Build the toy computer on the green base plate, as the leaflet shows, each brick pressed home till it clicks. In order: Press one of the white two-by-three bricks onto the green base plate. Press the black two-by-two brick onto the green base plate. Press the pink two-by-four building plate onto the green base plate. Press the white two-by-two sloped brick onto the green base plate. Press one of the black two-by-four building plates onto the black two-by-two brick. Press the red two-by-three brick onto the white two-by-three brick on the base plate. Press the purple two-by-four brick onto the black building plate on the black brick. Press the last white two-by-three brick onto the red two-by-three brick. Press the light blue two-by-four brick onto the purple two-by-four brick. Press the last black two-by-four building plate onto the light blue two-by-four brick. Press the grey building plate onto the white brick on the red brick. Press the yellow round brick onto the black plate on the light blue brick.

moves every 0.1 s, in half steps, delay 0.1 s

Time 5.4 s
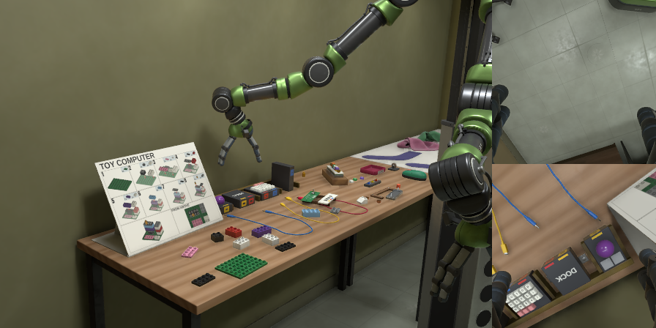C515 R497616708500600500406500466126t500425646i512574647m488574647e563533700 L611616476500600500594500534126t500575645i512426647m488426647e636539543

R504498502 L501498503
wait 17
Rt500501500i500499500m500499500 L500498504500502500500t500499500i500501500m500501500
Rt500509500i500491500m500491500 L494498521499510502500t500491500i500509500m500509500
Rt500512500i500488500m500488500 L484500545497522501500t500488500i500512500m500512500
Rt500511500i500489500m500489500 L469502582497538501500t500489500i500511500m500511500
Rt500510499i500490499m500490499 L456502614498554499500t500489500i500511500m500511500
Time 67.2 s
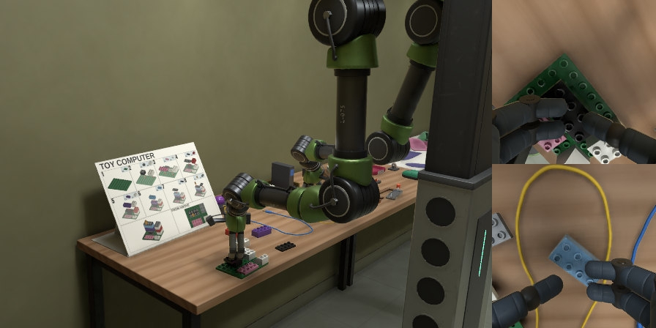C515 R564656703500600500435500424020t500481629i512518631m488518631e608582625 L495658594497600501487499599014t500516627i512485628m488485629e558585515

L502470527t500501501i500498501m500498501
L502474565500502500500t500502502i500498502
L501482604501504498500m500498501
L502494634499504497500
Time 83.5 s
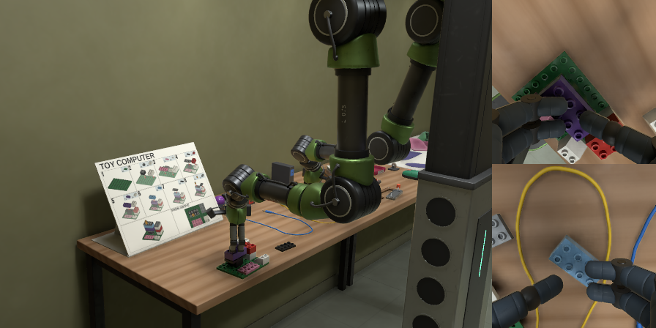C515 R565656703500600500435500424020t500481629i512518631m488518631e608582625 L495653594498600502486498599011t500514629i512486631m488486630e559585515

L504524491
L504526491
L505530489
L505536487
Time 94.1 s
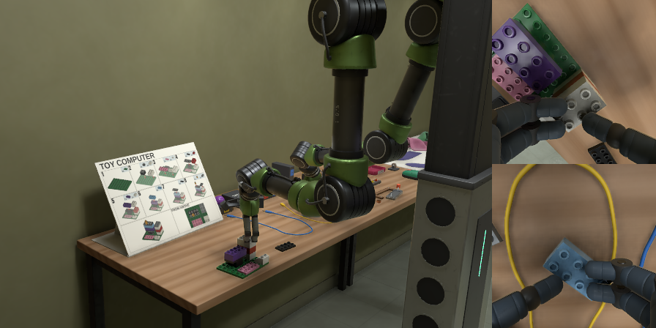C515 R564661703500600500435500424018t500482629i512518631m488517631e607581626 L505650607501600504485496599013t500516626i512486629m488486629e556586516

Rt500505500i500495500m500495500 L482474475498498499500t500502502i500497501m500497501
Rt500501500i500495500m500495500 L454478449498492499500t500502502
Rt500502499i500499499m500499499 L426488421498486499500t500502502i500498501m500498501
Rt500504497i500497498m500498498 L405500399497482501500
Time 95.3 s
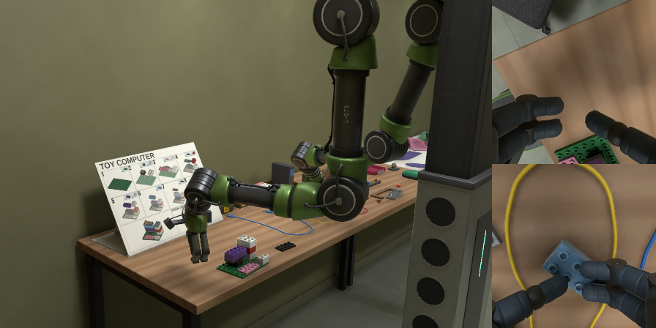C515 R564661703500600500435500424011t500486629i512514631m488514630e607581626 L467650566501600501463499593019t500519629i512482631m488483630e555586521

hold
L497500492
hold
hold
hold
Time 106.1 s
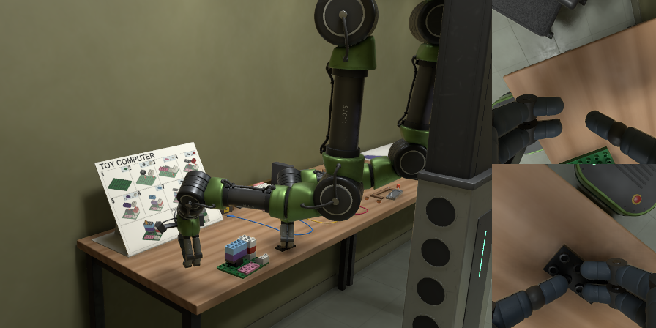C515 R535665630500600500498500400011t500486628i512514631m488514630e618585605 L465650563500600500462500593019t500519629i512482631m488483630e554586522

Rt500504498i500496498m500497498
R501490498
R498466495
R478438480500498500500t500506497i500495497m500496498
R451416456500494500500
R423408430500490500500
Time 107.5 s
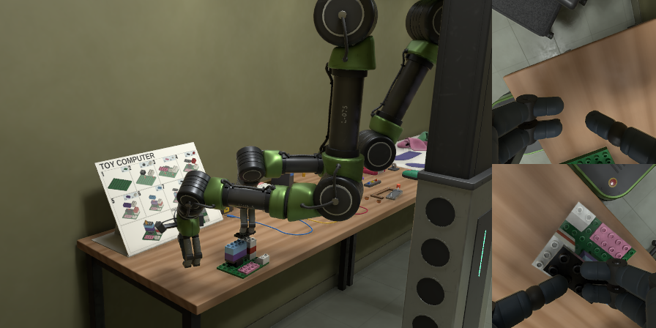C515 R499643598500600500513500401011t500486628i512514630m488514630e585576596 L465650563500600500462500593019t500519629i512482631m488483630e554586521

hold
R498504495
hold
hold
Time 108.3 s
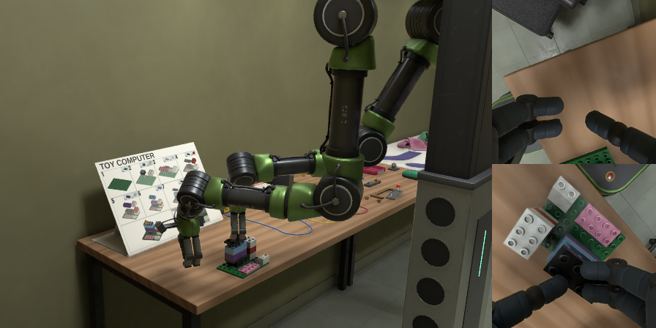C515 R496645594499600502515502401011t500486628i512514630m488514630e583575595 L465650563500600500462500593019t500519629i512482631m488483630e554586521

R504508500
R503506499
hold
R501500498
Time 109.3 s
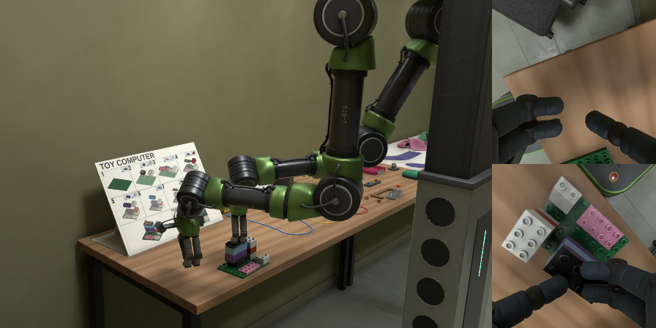C515 R497646594499600503515503401011t500486628i512514630m488514630e583575594 L465650563500600500462500593019t500519629i512482631m488483630e554586521

R504512502
R504516500
R506520500
R507522499
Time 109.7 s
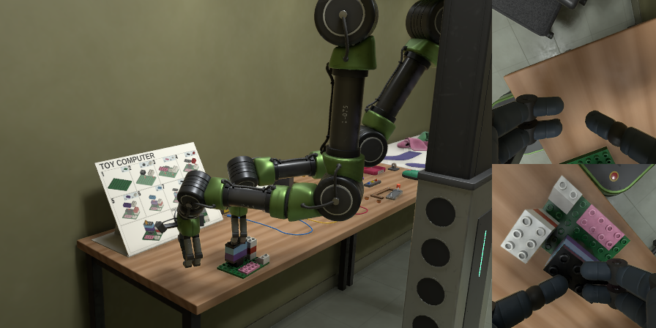C515 R496647595499600503515503401011t500486628i512514630m488514629e582575594 L465650563500600500462500593019t500519629i512482631m488483630e554586521

R509526499
R511532500
R511536500
R511536500501500498500
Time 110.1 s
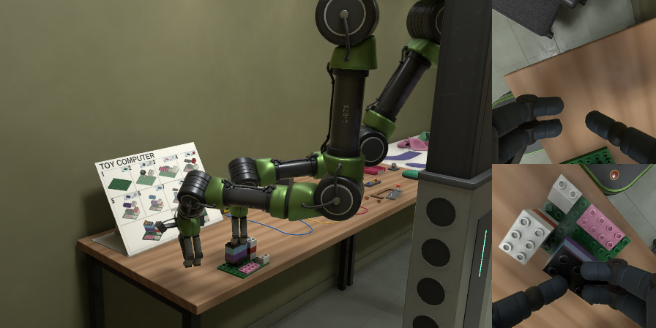C515 R496648594498600503515503401011t500486627i512514629m488514628e582575594 L465650563500600500462500593019t500519629i512482631m488483630e554586522

hold
hold
hold
R508524501t500503500i500497500m500498501
R506512500t500500501i500499500m500500501
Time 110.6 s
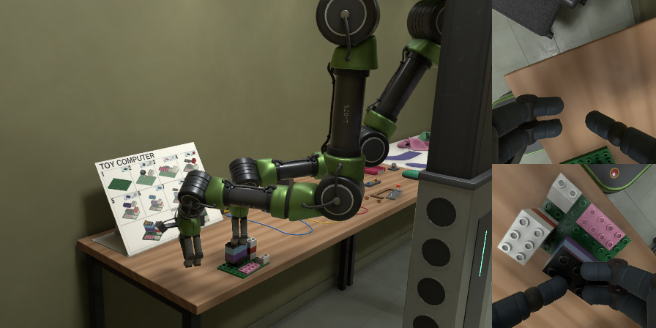C515 R496648594497600502515503401011t500485626i512514629m488514627e583575594 L465650563500600500462500593019t500519629i512482631m488483630e554586522

R504502500t500499500i500501500m500501500
R502494501
R500492500
R502488501
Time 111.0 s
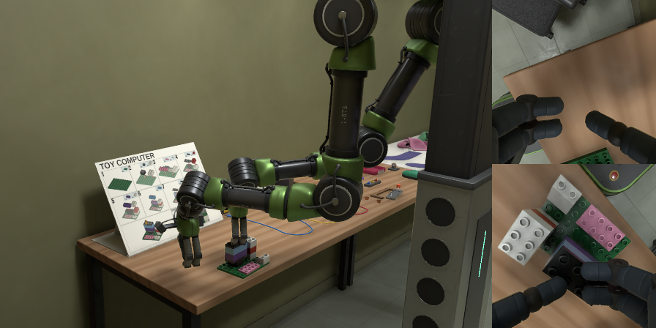C515 R496647594499600503515503401013t500485626i512515629m488515627e583575594 L465650563500600500462500593019t500519629i512482631m488483630e554586521

R513478512500504500500t500499501i500502500m500501501
R526468528500510500500t500498502i500502501m500502502
R552472562500520500500t500497502i500502501m500502502
R578484596500530500500t500497502m500502502
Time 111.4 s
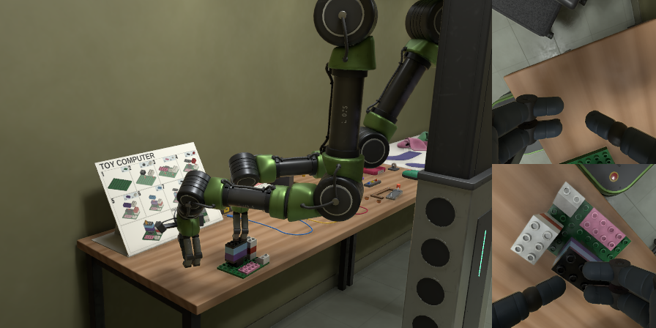C515 R499643598499600503510503401016t500483628i512517630m488516629e586577596 L465650563500600500462500593019t500519629i512482631m488483630e554586521

R600494620500538500500i500501501
R608500632500542500500t500499501m500501501
R612502634498544499500m500501501
R611504636498544499500
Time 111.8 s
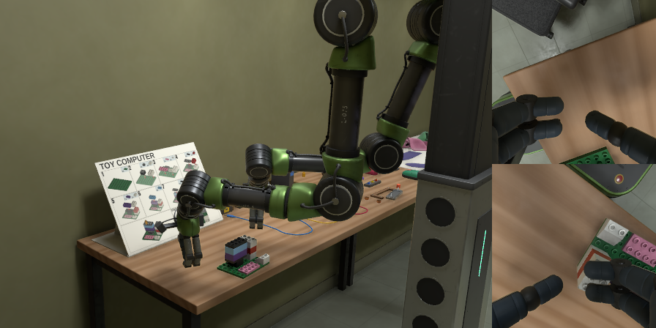C515 R515643619499600502488502401019t500481629i512517630m488517630e600582603 L465650563500600500462500593019t500519629i512482631m488483630e554586521

R612508634500544500500
R611510636501544498500
R611512636501544498500
R611512636501544498500
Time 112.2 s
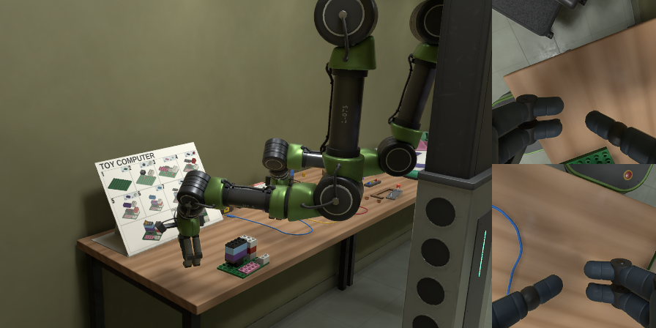C515 R533644642500600501463501407019t500481629i512517630m488518631e611585607 L465650563500600500462500593019t500519629i512482631m488483630e554586521

R611514636501544498500
R611514636500544500500
R611514636502544501500
R609514635502544501500
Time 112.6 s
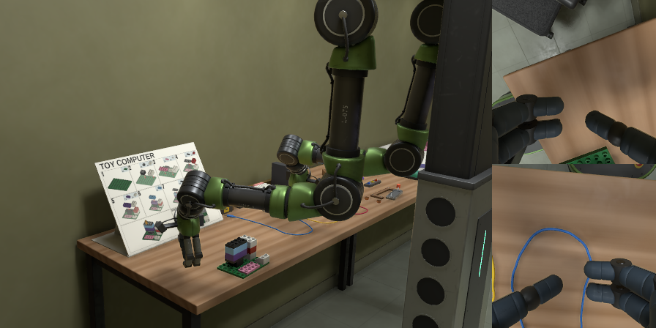C515 R551647664500600500441500419019t500481629i512517630m488518631e616585609 L465650563500600500462500593019t500519629i512482631m488483630e554586521

R609518635503544499500
R609520635501544498500
R609522637501544498500
R609524635500544500500
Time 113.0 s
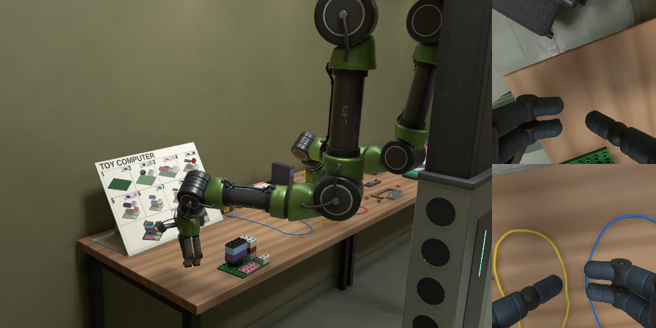C515 R568650687500600500423500436019t500481629i512517630m488518631e615585615 L465650563500600500462500593019t500519629i512482631m488483630e554586521

R608524634500542500500
R603526628500540500500
R585526605503534499500
R562526577503524499500
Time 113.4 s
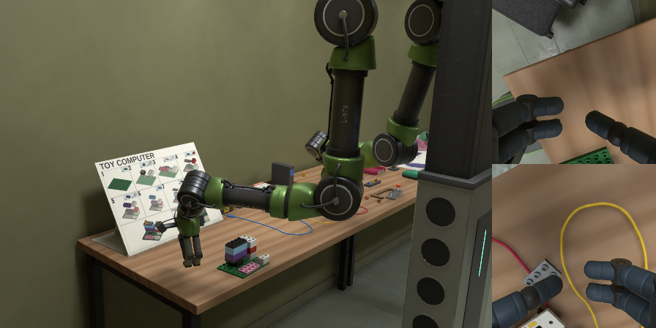C515 R585654708499600499410499456019t500481629i512517630m488518631e612582627 L465650564500600500462500593019t500519629i512482631m488483630e554586521

R535520542503514499500
R516510519
hold
hold
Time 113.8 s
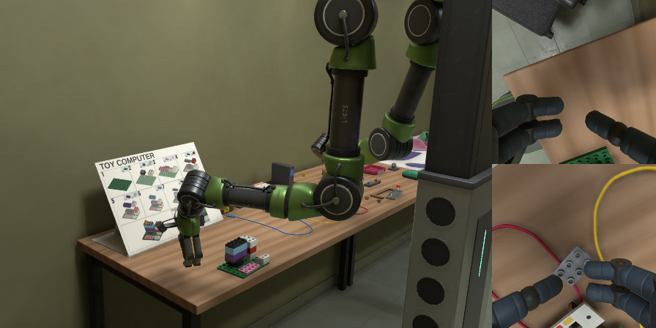C515 R589657713500600500408500462019t500481629i512517630m488518631e611581632 L465650564500600500462500593019t500519629i512482631m488483630e554586521

R500498500
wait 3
R499498497
hold
hold
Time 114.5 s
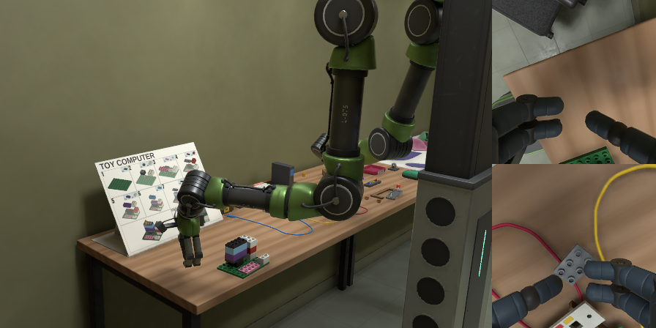C515 R589657714500600500408500462019t500481629i512517630m488518631e611580632 L465650564500600500462500593019t500519629i512482631m488483630e554586521

hold
R500500500
hold
hold
R501518498
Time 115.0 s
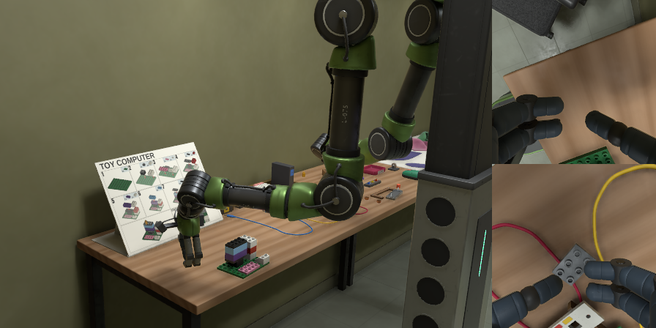C515 R589657714500600500408500462019t500481629i512517630m488518631e611580632 L465650564500600500462500593019t500519629i512482631m488483630e554586521

R502536496
R502544496
R502538496
R501524498
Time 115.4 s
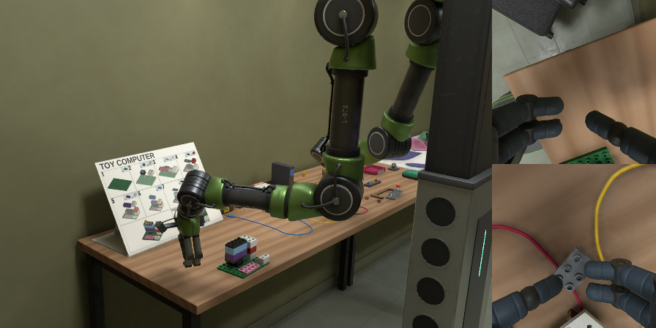C515 R589662713500600500408500462019t500481629i512517630m488518631e610580634 L465650563500600500462500593019t500519629i512482631m488483630e554586521

R501512498t500504500i500496500m500496500
Ri500495500m500495500
R501502498t500504500m500495500
Ri500498500m500495500
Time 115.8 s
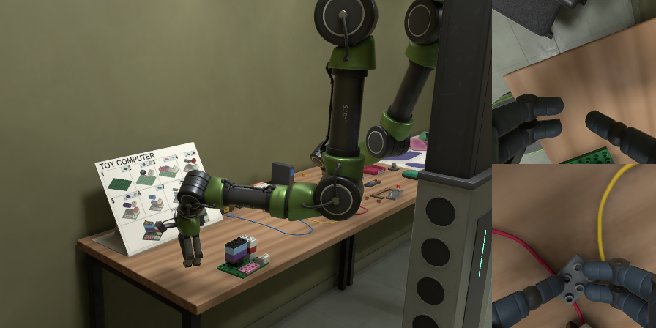C515 R589665713500600500408500462013t500484629i512515631m488515631e610580634 L465650564500600500462500593019t500519629i512482631m488483630e554586521

Ri500499499m500499499
Rt500503498i500498498m500498498
Ri500498499
Rt500504498i500497499m500497499
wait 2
R503476499
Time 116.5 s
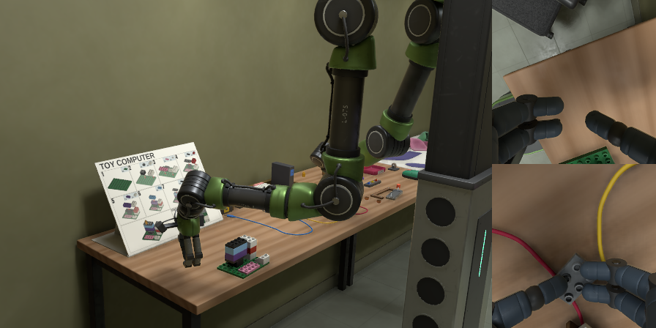C515 R589665713500600500408500462011t500486628i512514630m488514631e610580634 L465650563500600500462500593019t500519629i512482631m488483630e554586521

R503446499t500504498i500496498m500496498
R502400501
R500368496t500505497i500496498m500496498
R489350480500494500500t500506497i500495498m500495498
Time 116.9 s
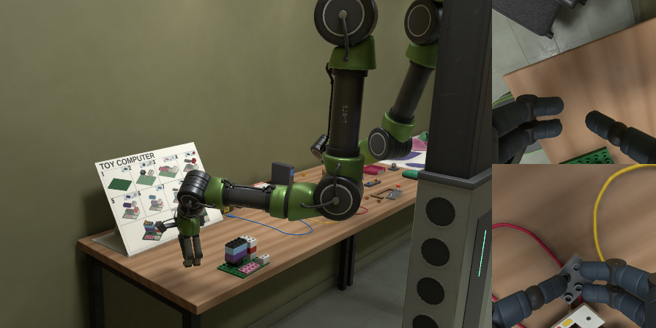C515 R589652714500600500408500462011t500485628i512514630m488513630e612581631 L465650564500600500462500593019t500519629i512482631m488483630e554586521

R471354460500486500500
R442396425498474499500
R417446395498464499500
R400488373498456499500
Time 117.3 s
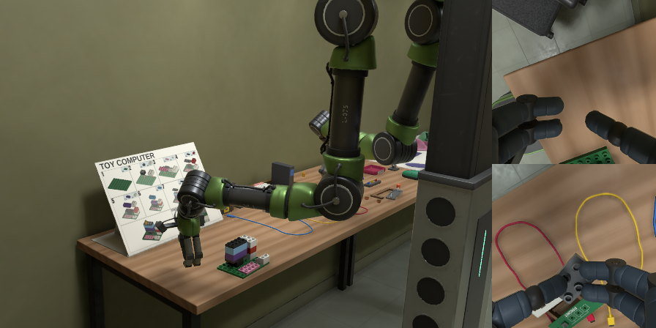C515 R581633704500600500413500451011t500485629i512513630m488513631e613583623 L465650564500600500462500593019t500519629i512482631m488483630e554586521

R393506364500452500500
R392514361500450500500
R392516361499450502500
R392518361497450501500
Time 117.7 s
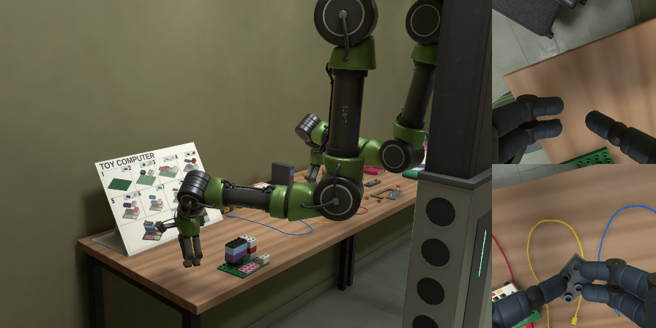C515 R564635682501600501429501429011t500485629i512513630m488513631e616585612 L465650563500600500462500593019t500519629i512482631m488483630e554586521

R390518361497450501500
R390518361497450501500
R390516361499450502500
R390516361499450502500
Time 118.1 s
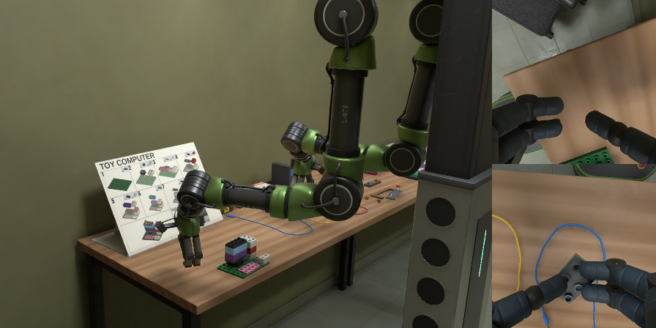C515 R546638659501600501452501412011t500485629i512513630m488513631e616585608 L465650563500600500462500593019t500519629i512482631m488483630e554586521

R390516361499450502500
R390516361497450501500
R390518361497450501500
R390518361497450501500
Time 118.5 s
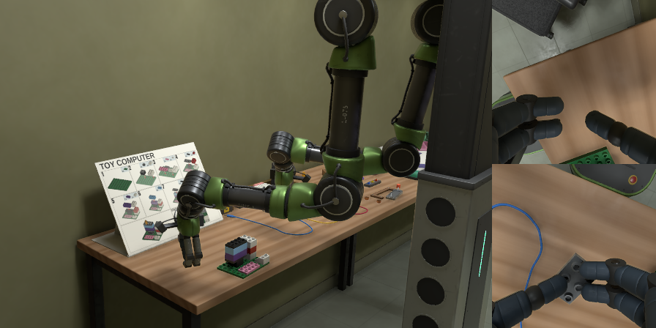C515 R528640637501600501478501402011t500485629i512513630m488513631e610584606 L465650563500600500462500593019t500519629i512482631m488483630e554586521

R391518363497450503500
R397516370498454504500
R407516383498458504500
R429518409499468502500
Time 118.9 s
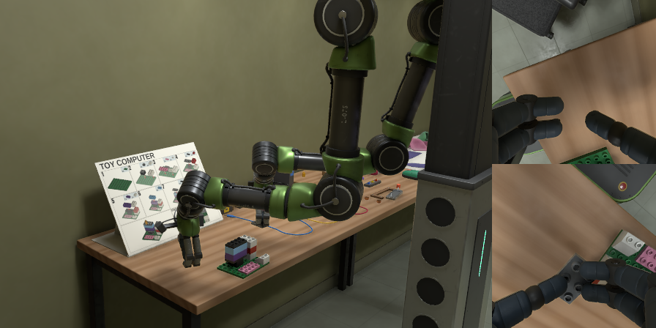C515 R510644613500600501507501400011t500485629i512513630m488513631e599582602 L465650563500600500462500593019t500519629i512482631m488483630e554586521

R453518440497478501500
R476514469
hold
hold
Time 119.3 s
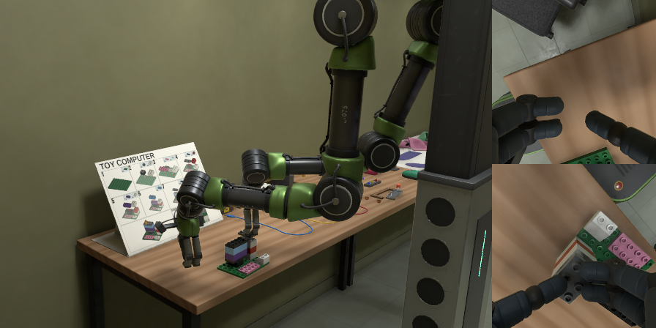C515 R505646607500600500514500401011t500485629i512513630m488513631e593580600 L465650563500600500462500593019t500519629i512482631m488483630e554586521

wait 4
R504500500
hold
hold
R506502500506500500500
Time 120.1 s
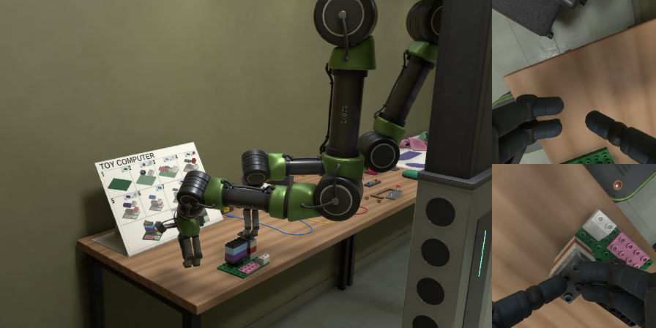C515 R505646607499600500514500401011t500485629i512513630m488513631e593580600 L465650563500600500462500593019t500519629i512482631m488483630e554586521

R506506500511500500500
R507508499
R504508500
R503504499
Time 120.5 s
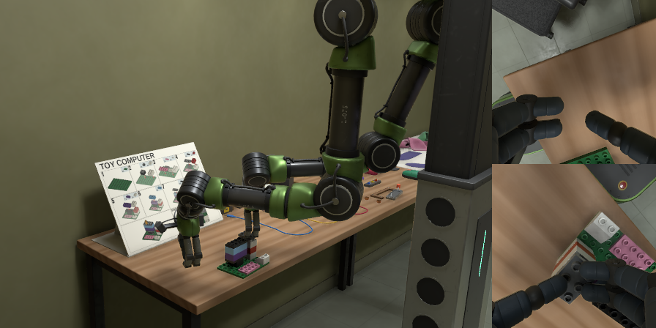C515 R506647607500600504514504401011t500485629i512513630m488513631e594580600 L465650563500600500462500593019t500519629i512482631m488483630e554586521

R500502500
R503502499
R505502498
R507502499
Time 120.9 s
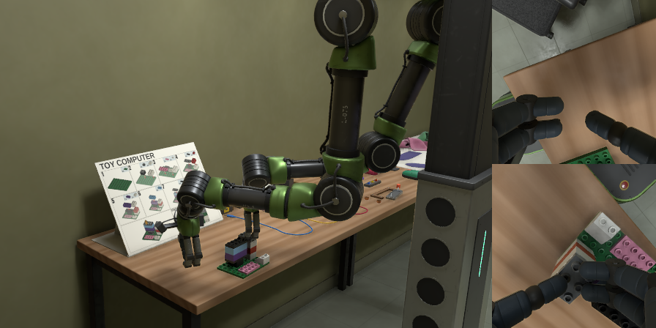C515 R506648607499600504514504401011t500485629i512513630m488513630e593580599 L465650563500600500462500593019t500519629i512482631m488483630e554586521

R507500503
R505500504
R502502505
R501506503
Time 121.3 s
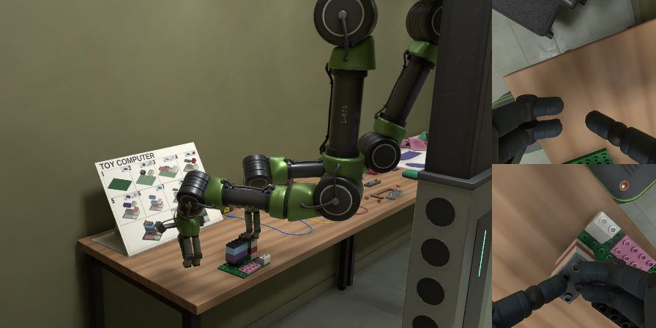C515 R506648607499600504514504401011t500485629i512513630m488513630e594580600 L465650563500600500462500593019t500519629i512482631m488483630e554586521

R503510499
R504514500
R505518498
R507522499
